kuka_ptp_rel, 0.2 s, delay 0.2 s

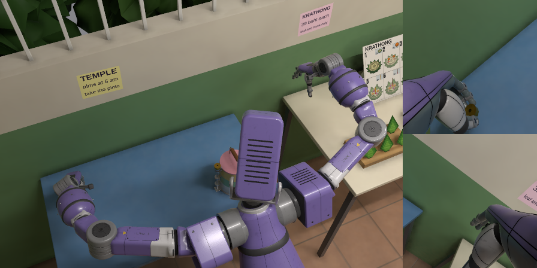R joints 13 114 35 80 108 -67 4, 544 -466 294, 0 0 -100, 100 0 0, 96, tips 15 -12 123, 21 106 124, 4 106 125, -13 107 122. L joints 143 71 -123 65 117 -44 -25, 586 524 65, 0 0 -100, -99 14 0, 18, tips 15 -31 124, 23 -64 125, 5 -64 125, -10 -43 56. Torso joints 302. Base. Camera -403 379 1502, 57 -23 -79, -40 -92 -2

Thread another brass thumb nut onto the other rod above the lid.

R: PTP_REL {A1 0.07, A2 -0.24, A3 -0.02, A4 -0.16, A5 0.02, A6 -0.06, A7 -0.30}
L: PTP_REL {A1 0.48, A2 0.23, A3 -0.18, A4 0.69, A5 -0.70, A6 0.02, A7 0.69}
L: GRIP(3.0)
SET_base({forward -3.0, left -6.9, turn_left 0.02})
